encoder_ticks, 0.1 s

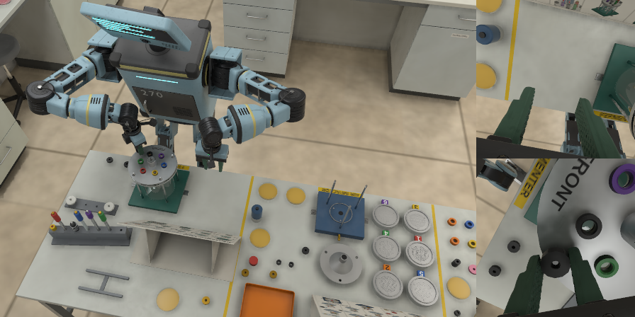R joints 115 24 -105 130 90 -76 -33, 297 -64 214, 1 0 -100, 68 74 0, 28. L joints 127 62 -102 121 -78 91 -121, 388 283 314, 1 0 -100, 0 -100 0, 45. Torso joints 486. Base. Camera 1203 547 1539, -58 -12 -81, -21 98 0
3362,2317,855,3523,3077,1183,1675,28,3493,2748,887,3428,1165,3080,672,45,486,0,0,2048

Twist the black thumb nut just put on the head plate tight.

3355,2318,858,3519,3077,1183,1977,19,3490,2748,885,3427,1164,3079,670,45,486,0,0,2048
